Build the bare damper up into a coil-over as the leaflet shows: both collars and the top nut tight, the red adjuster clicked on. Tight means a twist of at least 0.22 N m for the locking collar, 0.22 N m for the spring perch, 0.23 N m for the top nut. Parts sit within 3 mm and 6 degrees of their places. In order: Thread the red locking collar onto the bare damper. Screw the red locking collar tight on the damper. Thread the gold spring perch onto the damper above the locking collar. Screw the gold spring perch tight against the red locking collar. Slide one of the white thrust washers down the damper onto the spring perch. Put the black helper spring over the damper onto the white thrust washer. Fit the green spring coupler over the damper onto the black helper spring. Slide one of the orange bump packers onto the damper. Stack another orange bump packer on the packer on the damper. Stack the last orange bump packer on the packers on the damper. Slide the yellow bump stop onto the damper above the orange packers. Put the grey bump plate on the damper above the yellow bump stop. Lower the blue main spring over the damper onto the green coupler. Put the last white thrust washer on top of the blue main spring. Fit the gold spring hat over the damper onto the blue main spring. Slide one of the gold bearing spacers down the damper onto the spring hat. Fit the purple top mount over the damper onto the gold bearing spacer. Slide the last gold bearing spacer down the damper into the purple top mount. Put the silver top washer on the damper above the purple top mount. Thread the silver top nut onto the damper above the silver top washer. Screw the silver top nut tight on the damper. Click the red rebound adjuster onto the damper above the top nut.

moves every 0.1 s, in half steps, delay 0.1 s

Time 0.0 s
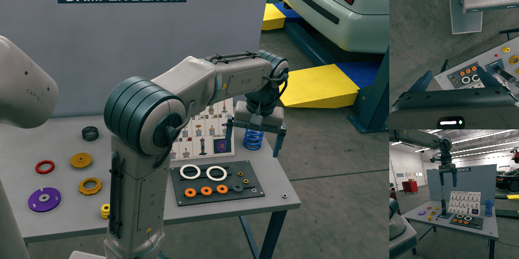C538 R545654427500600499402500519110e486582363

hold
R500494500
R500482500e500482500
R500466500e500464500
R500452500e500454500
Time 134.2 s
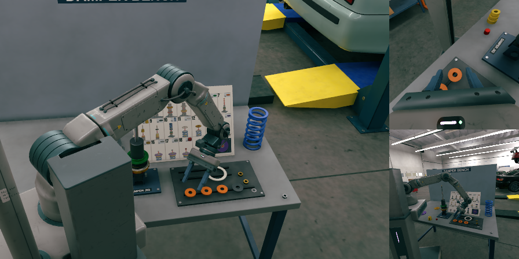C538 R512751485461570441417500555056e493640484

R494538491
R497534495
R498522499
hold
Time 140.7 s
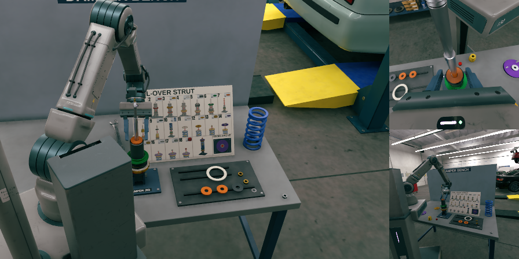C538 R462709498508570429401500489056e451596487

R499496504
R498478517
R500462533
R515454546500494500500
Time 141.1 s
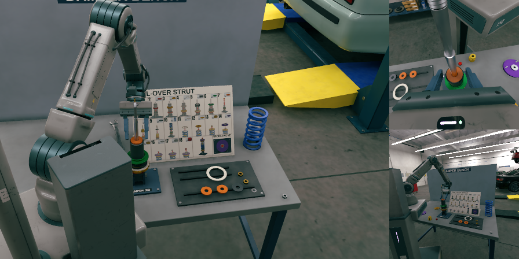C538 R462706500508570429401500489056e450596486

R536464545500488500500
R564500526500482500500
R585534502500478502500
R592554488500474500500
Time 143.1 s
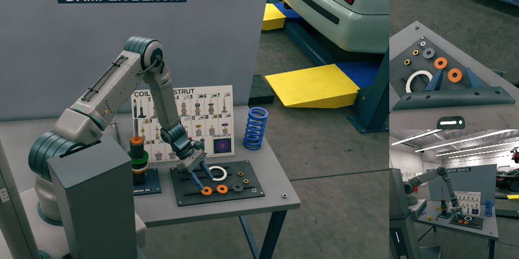C538 R527751488559570460445499417056e470625497

hold
R505516497
R509532494
R509538494
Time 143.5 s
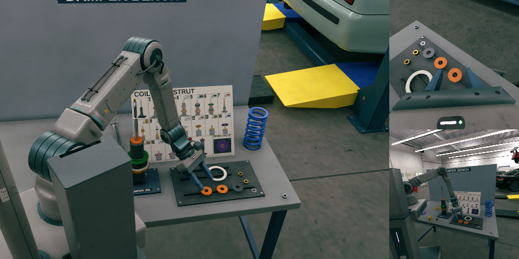C538 R527754487559570460445499417056e470628498

R505534497
R501520498
R500508500
hold
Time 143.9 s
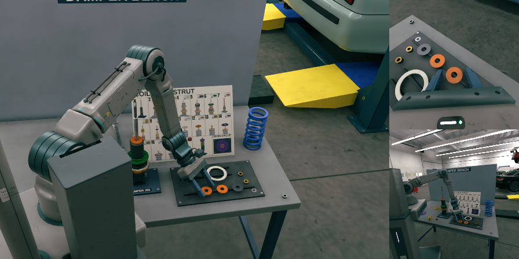C538 R528759487559570460444499417056e471633499

R500500500500500500480
hold
hold
hold
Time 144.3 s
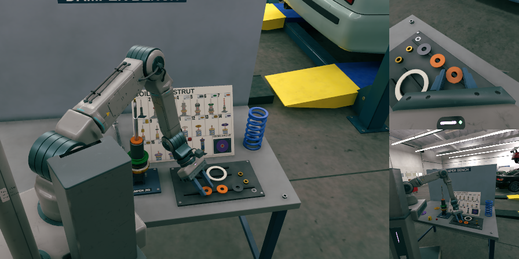C538 R528759487559570460444499417040e471633499

R500494500500500500495
R498472500
R496444501
R485416508
R474400512500500500500e477408466
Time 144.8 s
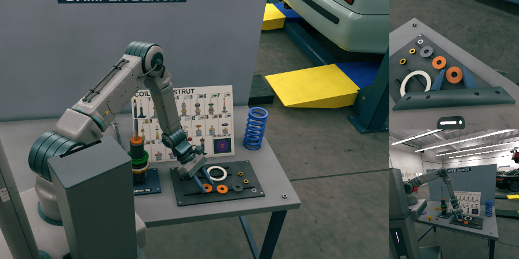C538 R528752487559570460445499417040e469623497

R467394516e474404461
R464396515500500500500e469410458
R462396520e465414457
R460398520
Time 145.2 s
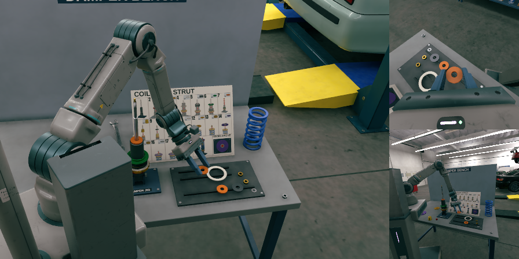C538 R522732490559571461445499417040e464608490

R461396518498500500500
R461398516
R457398517
R455398517500500500500
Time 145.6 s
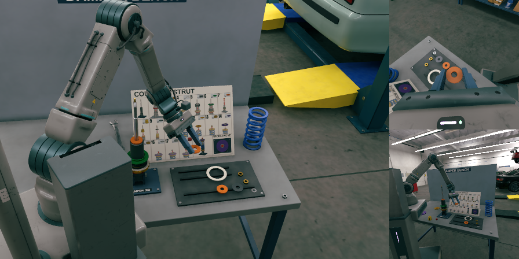C538 R512708494559571461445499416040e453588477

R452400516
R452402514
R445404511
R438408509
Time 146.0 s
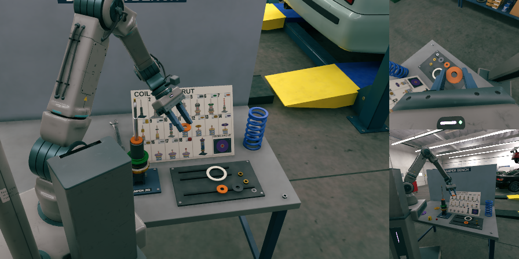C538 R504689498559571461446499416040e447580468

R428416507
R421424505500502500500
R412432501
R407440498
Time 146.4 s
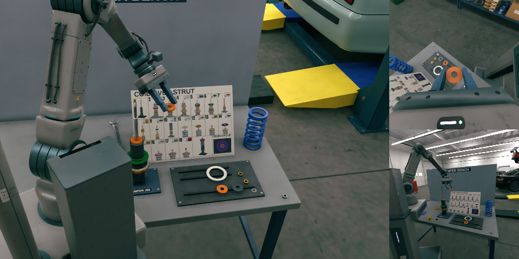C538 R487670499559571461445499416040e436571454

R403448497
R404460496
R427492497498502500500
R458522498
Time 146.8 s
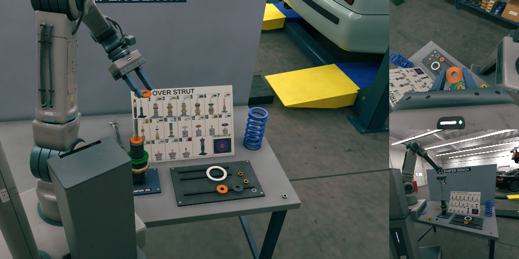C538 R467660499559571461445500416040e430568449

R484526500e506506517
R496512501500500500500
hold
hold
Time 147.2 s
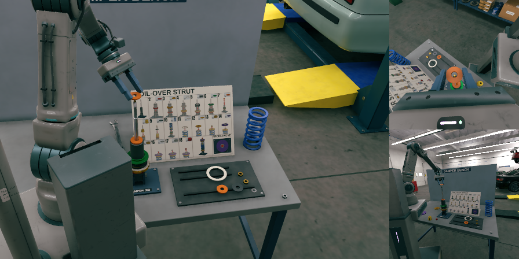C538 R463663499559570460444499417040e431569451

R498524500
R498548500
R500564500
R500566502
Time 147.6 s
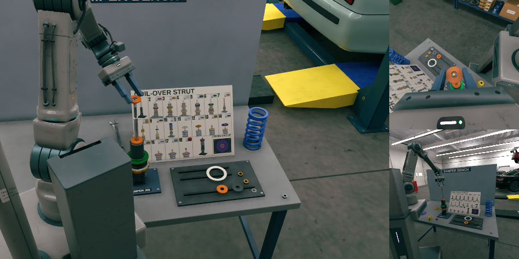C538 R463670499559570460445499417040e431571456

R500556500
R500544500
R500548500
R500562500
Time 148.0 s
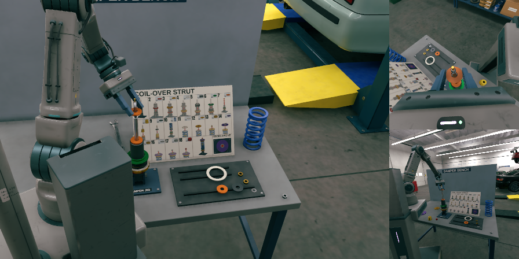C538 R463681499559570460444499417040e432575464

R500576500
R500584500
R500584500
R500576500e509542555
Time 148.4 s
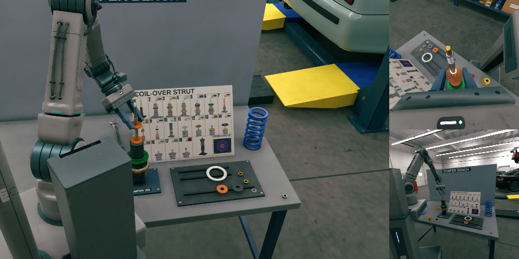C538 R463695498559570460445499417040e433580473

R500556500e509532539
R500536500
R500516500
hold
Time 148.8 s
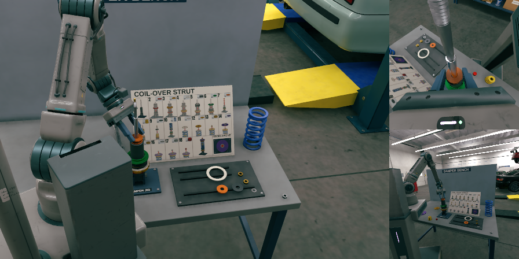C538 R463707498559570460444499417040e434587481

hold
R500500500
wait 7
R500500500500500500516
hold
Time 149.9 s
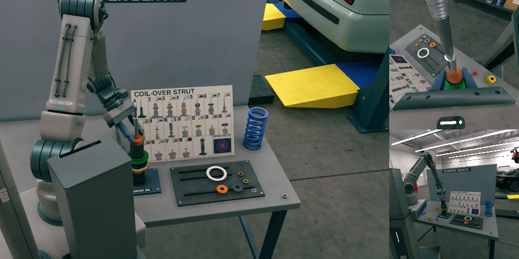C538 R463708498559570460445499417049e434587482

hold
hold
R497496503
R484478510
R473462523
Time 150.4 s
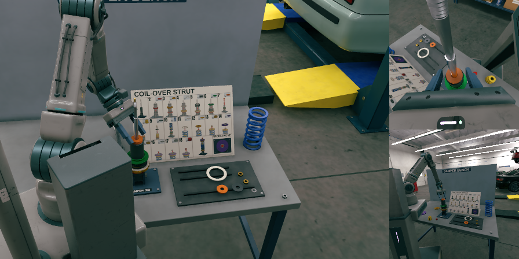C538 R463708498559570460445499417056e434587482

R473454541503498503500
R489464558504496507500
R526496566507496511500
R560532560507494511500
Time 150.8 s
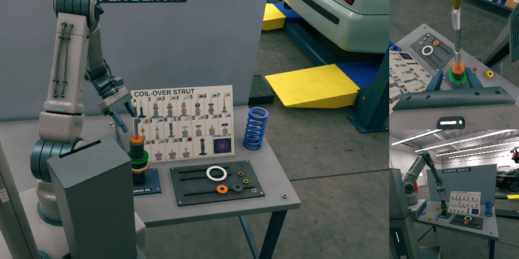C538 R459699507557573462446499416056e432584478

R583550544507496511500
R590554522506498509500
R594552496505500505500
R591552476502502501500e552526512
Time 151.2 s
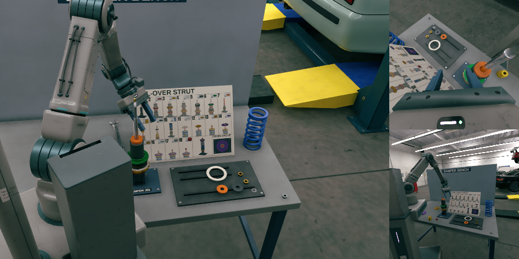C538 R476709516552579467448499415056e443591484

R587550461500504500500
R586546455500506500500
R586544455500504498500
R586546457499504496500
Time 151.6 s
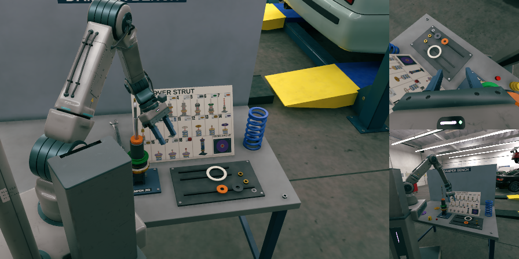C538 R492718509551579465445499416056e451595486

R587548461497502495500
R590548464497502495500
R589548468497500495500
R591548470496500493500e547552515
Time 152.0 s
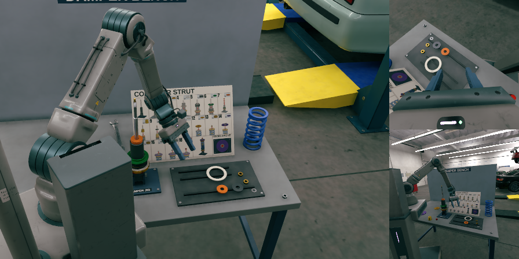C538 R510728500552577463443499418056e459603489

R590548474496498493500
R591550478496498493500
R586554479496498493500
R576558482
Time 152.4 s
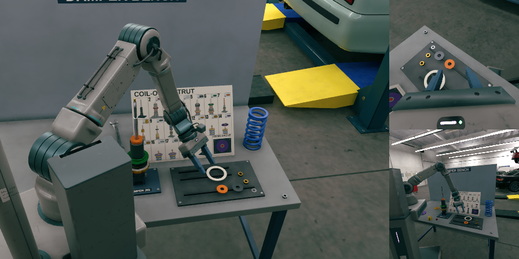C538 R532740494557572460444498417056e471619493

R554558485499498496500
R531548491
R510528498
R502508500
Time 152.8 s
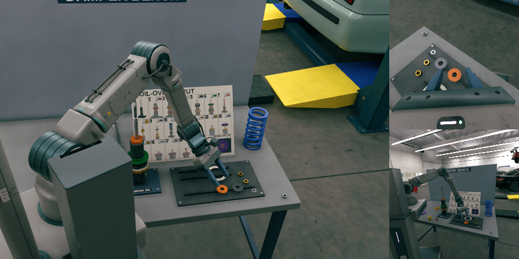C538 R541750491558571460444499417056e475628495

hold
hold
hold
R502502500
R505516497
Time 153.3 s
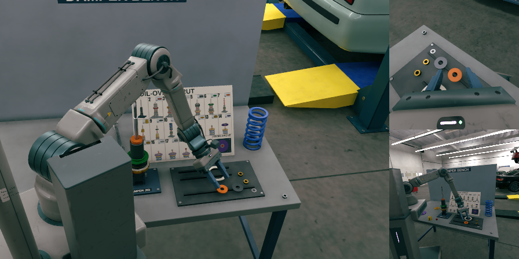C538 R542751491559571460445499417056e475629495

R509530494
R509538494
R505534497
R500522500
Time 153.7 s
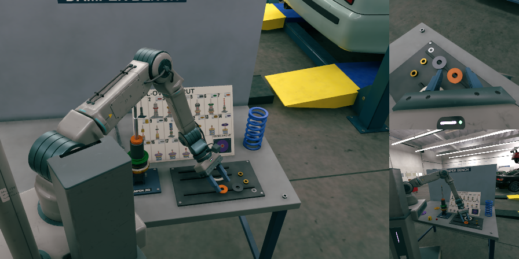C538 R543757490559571460445499417056e477634496

hold
hold
R500500498500500500480
Re505500497
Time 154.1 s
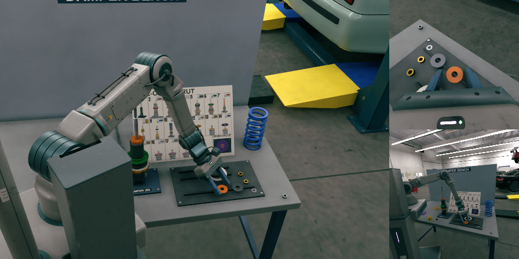C538 R543759490559571460445499417056e477637496

hold
hold
R500496500
R498474500500500500495
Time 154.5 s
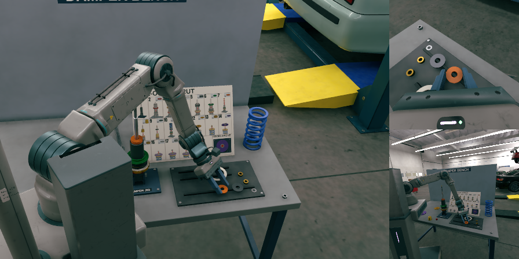C538 R543759490559571460445499417040e478636496

R494448499500504500500
R473426498500512500500
R452416495500520500500
R436414499500524500500
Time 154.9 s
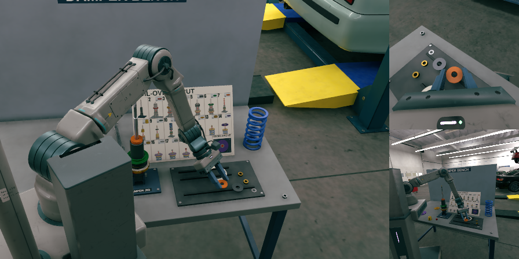C538 R540748489556571457440499420040e474624493

R430416498498526500500e475428475
R430418498498526500500e475432473
R432416498498526500500e473432472
R433414502500522500500
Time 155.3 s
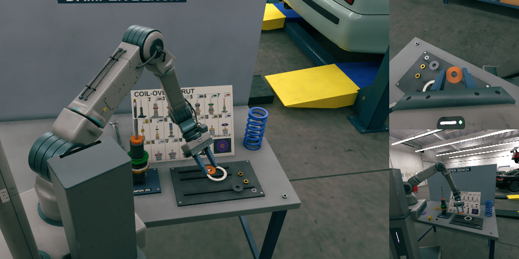C538 R526730489548570448427499432040e468609488

R433414504500520500500
R437412503498518500500
R439410504498518500500
R442408508498516500500
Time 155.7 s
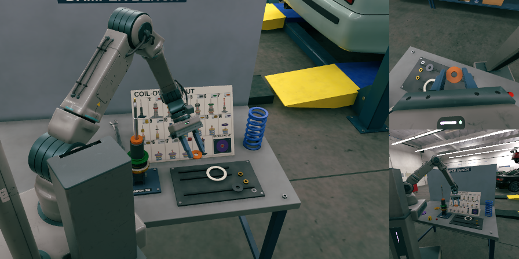C538 R514714490542570443419500441040e462598483

R442408508498514500500
R442408508500512500500
R442408508500514500500e469454458
R440410508500516500500
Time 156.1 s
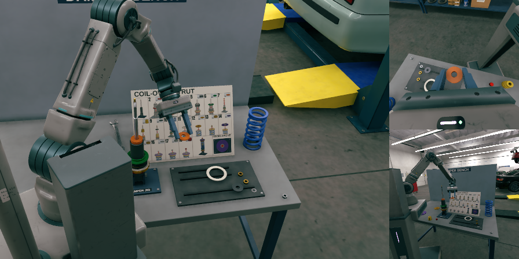C538 R502695492536570439414500449040e454587476

R436414509498516500500
R431418511498518500500
R427420511498522500500
R422424510500524502500
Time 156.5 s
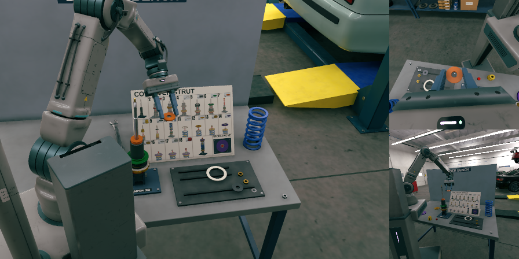C538 R489677494529570435409500459040e447579468

R418432511500526500500
R412440511498530500500
R413454513498532500500
R434490510498524500500
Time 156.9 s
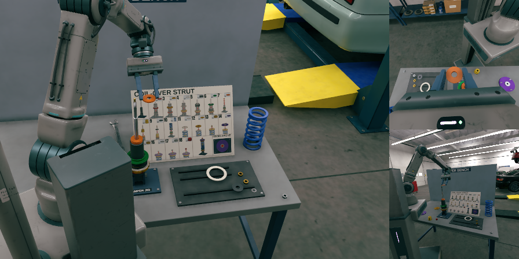C538 R469661497515570430402500479040e440575463

R462522505500516500500
R486526501
hold
hold
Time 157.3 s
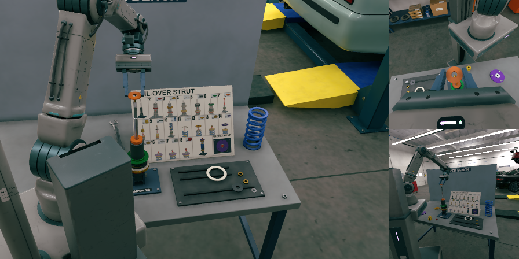C538 R462663498508570429401500489040e440576465

R500500500
R500504502
R500522502
R500544500
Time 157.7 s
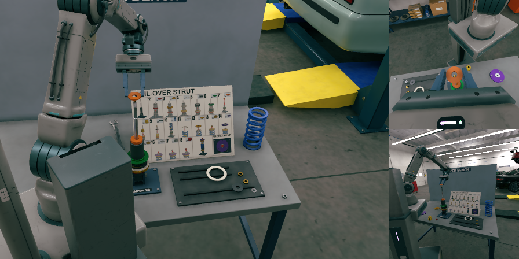C538 R462664498508570429401500489040e440576465

R500562500
R500568500
R500556500
R498542500e512516518
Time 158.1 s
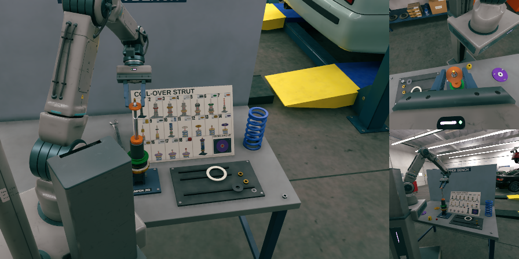C538 R462677498508570429401500489040e441581472

R498546500
R500558500
R500574502
R500582500
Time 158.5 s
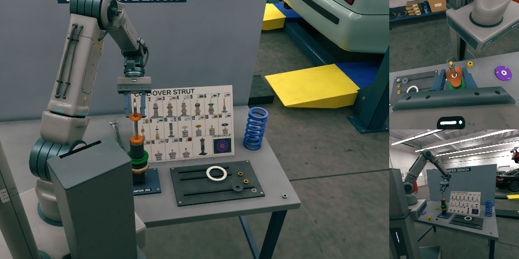C538 R462687498508570429401500489040e444586478

R500582500
R500574500
R500554500
R500534500
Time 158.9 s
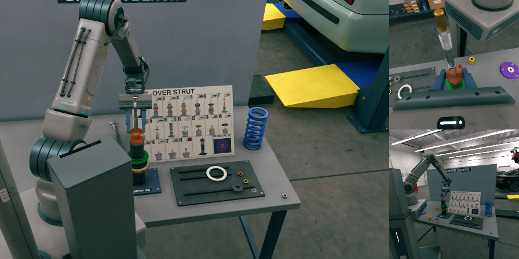C538 R462704498508570429401500489040e446594486

R500516500
hold
hold
R500500500
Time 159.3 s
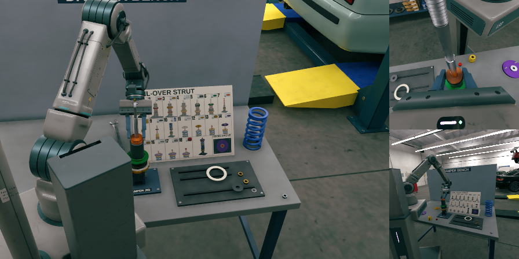C538 R462707498508570429401500489040e446595487

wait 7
R500500500500500500516
hold
hold
hold
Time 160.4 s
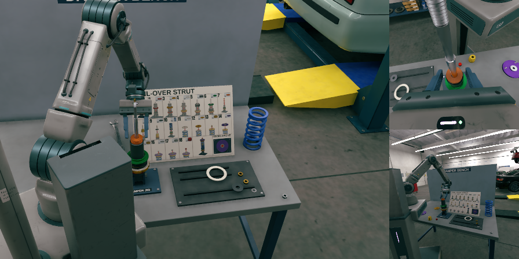C538 R462707498508570429401500489056e446595487

R499496504
R498478519
R490460535
R471454540502498501500
R448466531504494501500
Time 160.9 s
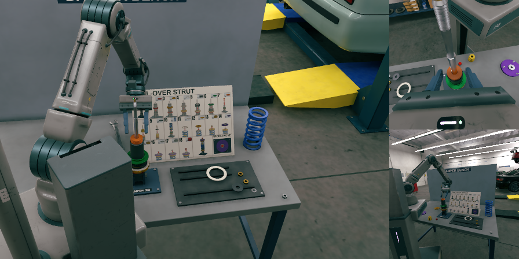C538 R461702501508570429401500489056e445594486

R429502503506492501500
R418538475504492501503
R425560452500494500500
R438568441496496499500
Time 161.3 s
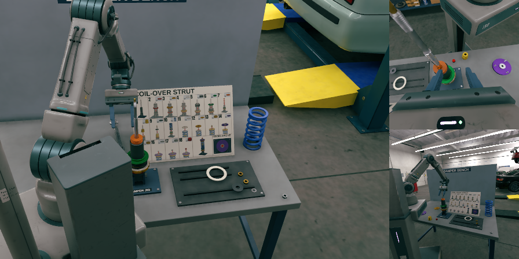C538 R446703502511573432401500483059e437592486

R457572432491498498500
R472576427487502499500
R486576423485506499500
R495574419487508499500e514554540
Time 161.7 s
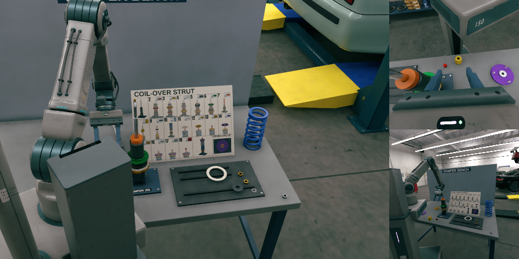C538 R437719487512567427401500483059e434600494

R501572418489510498500
R505570417489512498500
R507572418489512498500
R509572426492510500500
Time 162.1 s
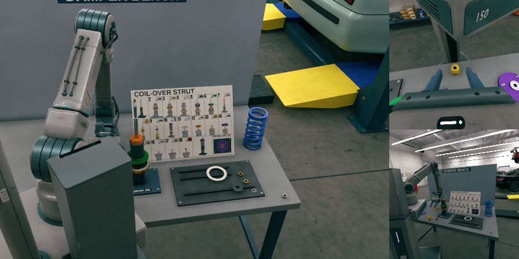C538 R437732472508561421401500489059e437609500

R508564447496506501500
R505552468
R503530487
R501510496
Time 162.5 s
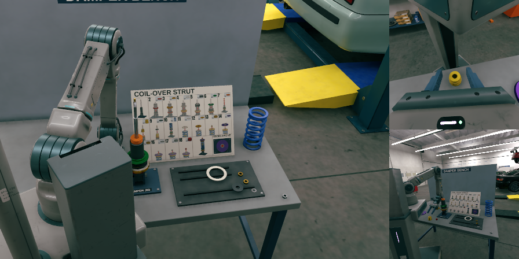C538 R439746459504558418400500494059e440624507

hold
hold
R500516492
R501532485
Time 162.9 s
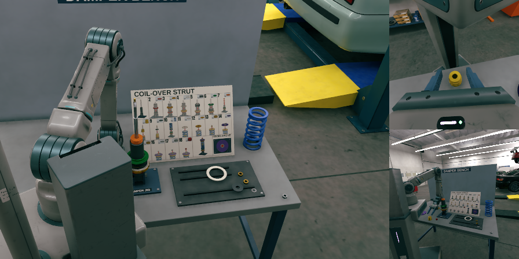C538 R439747459504558419400500494059e439624507

R501540487
R501538494
R500536498
R500534500
